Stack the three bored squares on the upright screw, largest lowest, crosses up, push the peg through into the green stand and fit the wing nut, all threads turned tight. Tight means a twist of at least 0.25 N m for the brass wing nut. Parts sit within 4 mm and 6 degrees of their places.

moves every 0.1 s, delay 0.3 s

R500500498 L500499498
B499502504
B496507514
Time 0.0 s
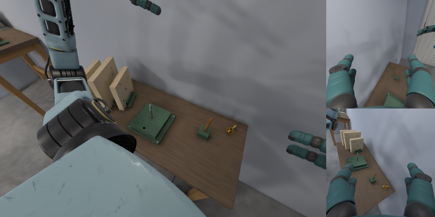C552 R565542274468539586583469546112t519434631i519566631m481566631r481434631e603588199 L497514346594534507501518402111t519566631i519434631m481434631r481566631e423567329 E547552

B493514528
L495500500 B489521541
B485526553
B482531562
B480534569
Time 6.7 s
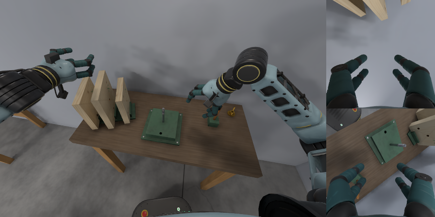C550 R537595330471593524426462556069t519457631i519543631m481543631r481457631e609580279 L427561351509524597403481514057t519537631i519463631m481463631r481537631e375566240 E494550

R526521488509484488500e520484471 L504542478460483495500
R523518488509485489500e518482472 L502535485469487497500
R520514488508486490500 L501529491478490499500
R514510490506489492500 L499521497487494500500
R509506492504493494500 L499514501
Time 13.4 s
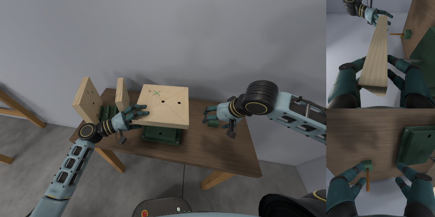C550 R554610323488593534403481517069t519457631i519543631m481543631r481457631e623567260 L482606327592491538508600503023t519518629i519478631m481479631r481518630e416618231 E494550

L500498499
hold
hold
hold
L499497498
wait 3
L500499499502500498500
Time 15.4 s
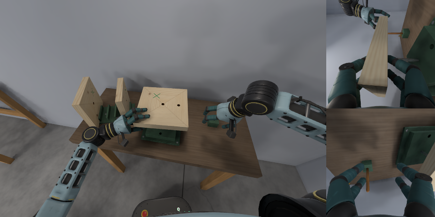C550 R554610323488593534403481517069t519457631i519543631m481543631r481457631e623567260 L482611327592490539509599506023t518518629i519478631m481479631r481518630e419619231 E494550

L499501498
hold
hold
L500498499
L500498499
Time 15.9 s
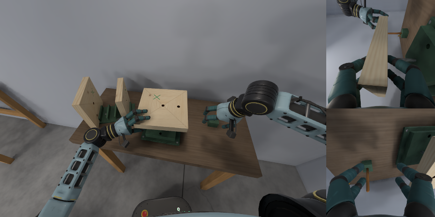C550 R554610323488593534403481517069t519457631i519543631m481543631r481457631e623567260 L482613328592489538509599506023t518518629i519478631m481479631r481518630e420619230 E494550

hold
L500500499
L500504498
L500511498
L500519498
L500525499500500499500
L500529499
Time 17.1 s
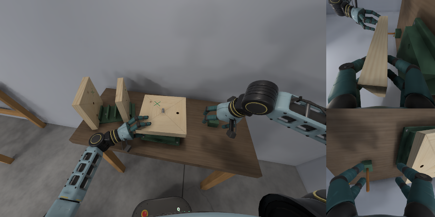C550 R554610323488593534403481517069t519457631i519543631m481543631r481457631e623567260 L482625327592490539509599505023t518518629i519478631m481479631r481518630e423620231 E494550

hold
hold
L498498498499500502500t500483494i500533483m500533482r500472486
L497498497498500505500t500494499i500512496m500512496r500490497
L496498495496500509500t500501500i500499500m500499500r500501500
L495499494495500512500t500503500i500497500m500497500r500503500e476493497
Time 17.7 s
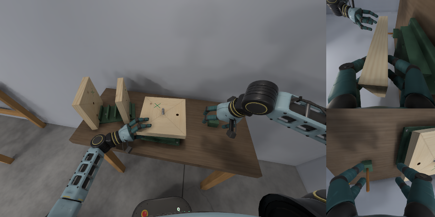C550 R554610323488593534403481517069t519457631i519543631m481543631r481457631e623567260 L482628328592490539509600505023t518518630i519479631m481479631r481518630e424620231 E494550

L493501493493500514500t500504500i500495500m500494500r500503500
L491504492493500516500t500517500i500484499m500482499r500516500
L492507492493500516500t500521500m500484500r500520500
R497500499500501501500 L493508493493500516500t500520499i500489500r500519499
R490504499500504503500 L494509493494500515500t500513499m500496500r500512499
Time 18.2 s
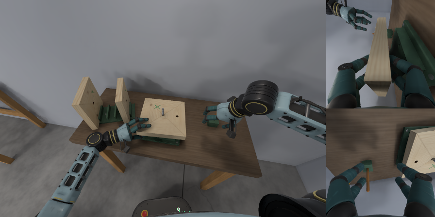C550 R554610324488593534403481517069t519457631i519543631m481543631r481457631e623567260 L480628326592508539493600497033t519524630i519474631m481475631r481524631e414617230 E494550

R480508498500508505500 L495509493494501515500t500502500i500498500r500509499
R465513498500513508500 L496508494495501513500t500495501r500505499
R454517497500517511500 L496505494495500511500t500488501i500514498m500513498r500486500
R446520496501519512500 L494504494496500509500t500478498i500530493m500530493r500466496
R444522496501520513500 L493501492497500507500t500471495i500541486m500541486r500454489
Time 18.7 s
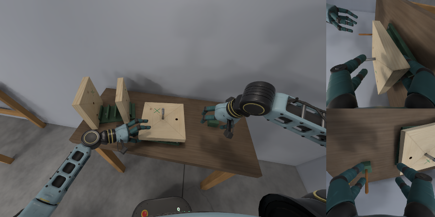C550 R550612323486593535405478522069t519457631i519543631m481543631r481457631e620574263 L478633324588531537471595488069t519547630i519461631m481461631r481547630e406613231 E494550

R450524496501517511500 L490499489498500506500t500503500i500488501m500488501r500505500
R459526497501513509500 L487497487498500506500t500513502i500475505m500476504r500516502
R470526496501508506500 L482495484497500507500t500515501i500472503m500473503r500518501
R479524497 L481491484497501509500t500509500i500487501m500488501r500512500
R482519496500503502500 L475485487496501514500t500503500i500497500m500498500r500502500
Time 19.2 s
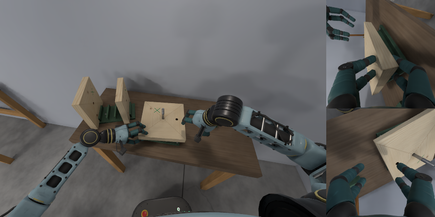C550 R531620323481590538417464544069t519457631i519543631m481543631r481457631e608590269 L476634321584542535461591484029t518528630i519482628m481481628r481526630e403611230 E494550

R481513494500504502500 L467476492497501520500t500498500i500502500r500497500
R476507487499507502500 L454466498498501527500t500496500
R470502482499509503500 L442458502499500532500
R465500480498513505500 L434451506499498535500r500498500
R463500482498516507500t500504500 L430448508500496537500
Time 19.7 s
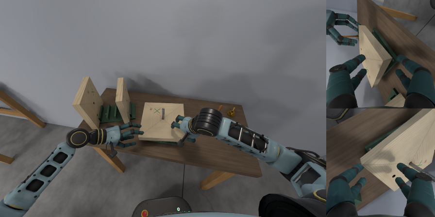C550 R521629321480589541424460551072t518455631i519543631m481543631r481457631e599600271 L465629316574559532444581480065t518541631i519460631m481460631r481542631e390600230 E494550

R462500486497520508500 L429447510501494537500
R463500490496524510500t501506501 L429448511502492537500
R463500494496526511500 L429450515504492536500
R463501498496528512500t501507501 L431453521506494534500
R463501503496529512500t500507500 L439464531507499530500
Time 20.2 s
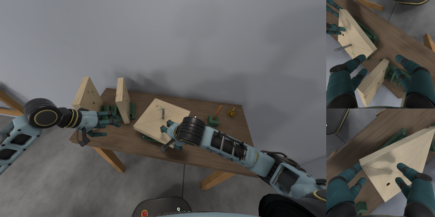C550 R507630315482589541440457567073t518454631i519543631m481543631r481457631e583609273 L438610319536587535414545477062t518539631i519460631m481461631r481539631e380582238 E494550

R464501507496529512500 L449477539507504526500
R466501512496529513500 L465491539506507519500
R468502515496528513500 L478499533504508512500
R471502517497528513500 L490502521503506507500
R474502518497526512500
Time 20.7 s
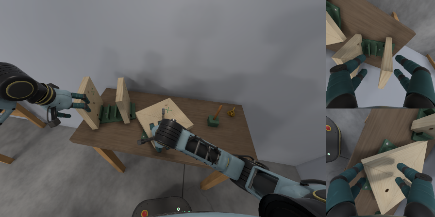C550 R493630315484589542474455585070t519457631i519543631m481543631r481457631e568615272 L413596329498591542404510475062t518539631i519460631m481461631r481539631e379576245 E494550

R479502517498523510500
R484502515498519508500e479497502
R490501511499513506500
R495500508500508504500
R498500504
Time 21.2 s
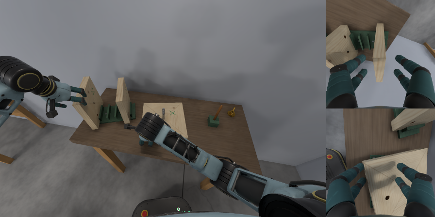C550 R481632322486589542518460590068t519458631i519543631m481543631r481457631e550615270 L407596337491588546402500482062t518539631i519460631m481461631r481539631e381577249 E494550

hold
R501500500500501501500t500502500
hold
hold
R501499499
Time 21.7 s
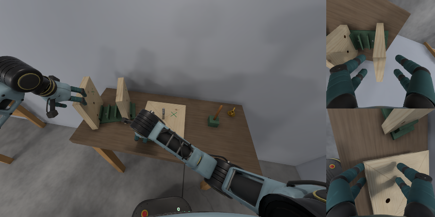C550 R478632325486589543528462588068t519458631i519543631m481543631r481457631e549615270 L408596337491588546402500482062t518539631i519460631m481461631r481539631e381577249 E494550

Rt500501500
L502500500
hold
hold
Rt500500499 L502499499
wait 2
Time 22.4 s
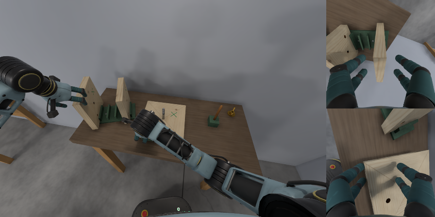C550 R478632325486589543529462588068t519458631i519543631m481543631r481457631e549615270 L408596337491588546402500482062t518539631i519460631m481461631r481539631e381577249 E494550

R501498498 L501502501t500495500i500505500m500505500r500495500
R501496496t499500501 L501507503500501500500
R501493493500498500500 L500514507t500495500i500505500m500505500r500495500
R501490490500495501500t500499501 L500520510t500495500i500505500m500505500r500495500
R504487486500490503500 L500524512t500495500i500505500m500505500r500495500
R509484484500484504500 L500525512t500495500i500505500m500505500r500495500
R515482484501477504500 L500521510t500495500i500505500m500505500r500495500
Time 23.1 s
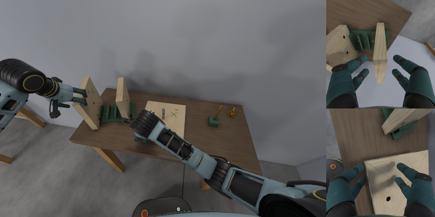C550 R478630323485589543527462588069t518457631i519543631m481543631r481457631e549615270 L408600340492589546401500483051t518533631i519466631m481466631r481534631e382578250 E494550

R520482485502471503500 L500515507t500495500i500505500m500505500r500495500
R526482487503467501500 Lt500495500i500505500m500506500r500495500
R530483491504464499500 L501503501t500495500i500505500m500506500r500495500
R535484495505464496500 Lt500495500i500506500m500506500r500495500
R539486500506464493500 Lt500495500i500506500m500506500r500495500
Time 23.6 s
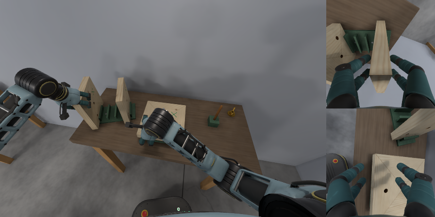C550 R483624317470588538504462592070t518457631i519543631m481543631r481457631e556616269 L407608344492589546401500483037t518526631i519472631m481472631r481528631e383581251 E494550

R544488504507465491500 Lt501500500i500506500m500506500r500495500
R548491507507466488500 L501500499500500499500t500501500i500503500m500501500r500495500
R553493510507467487500 Lt500494498i500508497m500509497r500491497
R557494511506469486500 L501499499t500482494i500523490m500524490r500476490
R560495513506471485500 L501495499t500474488i500536480m500537479r500463480
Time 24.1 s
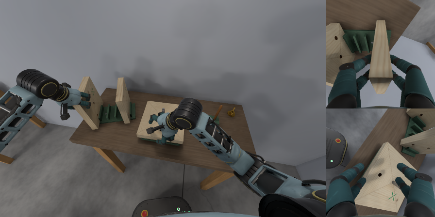C550 R497618316460588527457456579070t518457631i519543631m481543631r481457631e574613272 L407608344492588546401500483027t519522631i519478632m481479632r481522632e383581251 E494550

R562495513505474485500 L501489499t500473487i500538477m500539476r500461477
R564493512506477486500 L501479499i500538477
R564492510506480486500 L501469498
R564490507508483486500 L502457499502498498500m500539476
R563488505509485486500 L503447499503495495500
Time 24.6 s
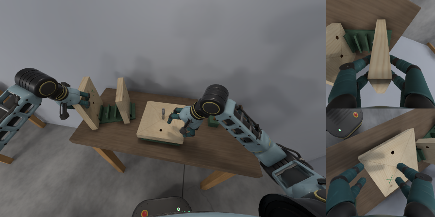C550 R520616321468593520421463549070t518457631i519543631m481543631r481457631e592604273 L407607344493589545401501483023t519519630i519480631m481480631r481520631e383581250 E494550

R558487502511488486500 L505438501506490490500
R551487500512490487500 L508432502508485486500
R539489498511493489500 L513428504511481481500
R528491497508495492500 L517428505513478477500
R516495497505497495500 L524436506515477475500
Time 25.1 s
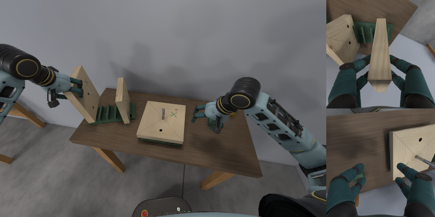C550 R545612324481595526407474525070t518457631i519543631m481543631r481457631e610591267 L408589344496588547403508477023t519519630i519480631m481480631r481520631e384577255 E494550

L530446507516478474500
L540462507516479472500
R501499499 L548477507515481471500
L557495505514484470500
L564509504514486470500
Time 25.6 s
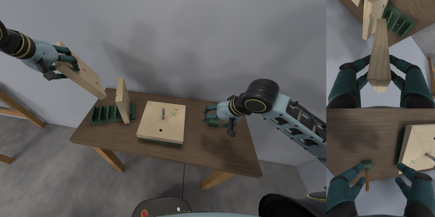C550 R554609324488593534403481517070t518457631i519543631m481543631r481457631e618582260 L418561348507576565426548452023t519519630i519480631m481480631r481520631e389574265 E494550

L569523502515490472500
L571531500517492474500e529554487
L572538495519496477500
L572541489521498479500
L570543482522501481500
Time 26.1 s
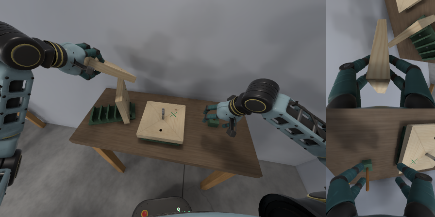C550 R554609324488593534403481517070t518457631i519543631m481543631r481457631e618582260 L444565351520556580462580453023t519519630i519480631m481480631r481520631e398588266 E494550

L567543475524504483500
L563542465524506484500
L560541456523508486500t499476489i500539477
L555538447521509488500
L549536443519509489500
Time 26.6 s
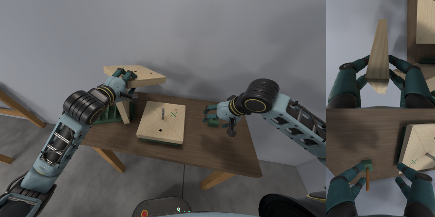C550 R554609324488593534403481517070t518457631i519543631m481543631r481457631e618582260 L472582346531524592487597479023t519519630i519480631m481480631r481519631e411611249 E494550

L540534445515509491500
L531533451512508492500
L521530464508506495500
L513527476505504496500
L507520487
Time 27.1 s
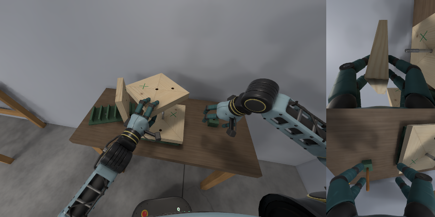C550 R554609324488593534403481517070t518457631i519543631m481543631r481457631e617582260 L491596327542499591500600501023t518519630i519480631m481480631r481519630e421620223 E494550

L502515494
L500508498502500500500
hold
hold
L499498499503500499500
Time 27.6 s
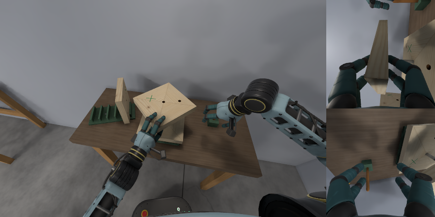C550 R554610324488593534403481517070t518457631i519543631m481543631r481457631e617582260 L496606319546493588504600506023t518519630i519479631m481480631r481519630e430619206 E494550

hold
hold
hold
hold
hold
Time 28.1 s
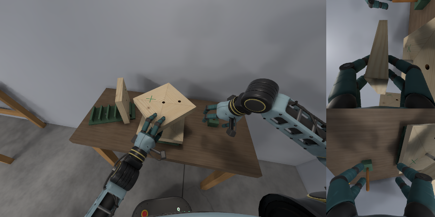C550 R554610324488593534403481517070t518457631i519543631m481543631r481457631e617582260 L496606319546492588504600507023t518519630i519479631m481480631r481519630e430619206 E494550

Lt500476490i500540476m500540475r500463478
R499499498 L498498498
L497498498
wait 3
R499499499
hold
hold
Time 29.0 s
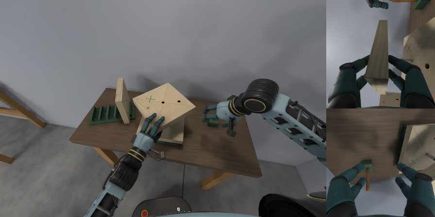C550 R554609324488593534403481517070t518457631i519543631m481543631r481457631e617582260 L495606319546492588504600507023t518519630i519479631m481480631r481519630e430618205 E494550

L499500500502500500500
L499502500
L499505501502499501500
L499506501
L499506500502499501500
L500506500
L500505499
L499505499
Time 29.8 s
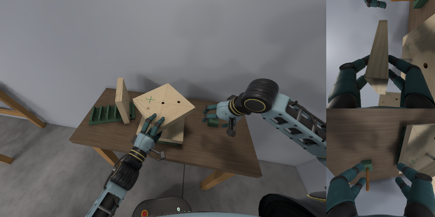C550 R554609324488593534403481517070t518457631i519543631m481543631r481457631e617582260 L495608320545492589503600508023t518519630i519479631m481480631r481519630e431619205 E494550

L499506499
L499506499
L499505499
hold
hold
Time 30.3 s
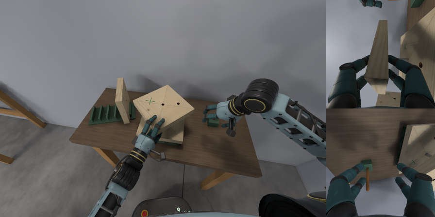C550 R554609324488593534403481517070t518457631i519543631m481543631r481457631e617582260 L495611320545492589503600508023t518519630i519479631m481480631r481519630e433618204 E494550

hold
L499500497500500500500t500481493i500534482m500534482r500469484
L499503496497500501500t500493498i500514495m500514495r500487496
L499506493493500503500t500501500i500499500m500499500r500501500
L498508492490500505500t500503500i500497500m500497500r500503500
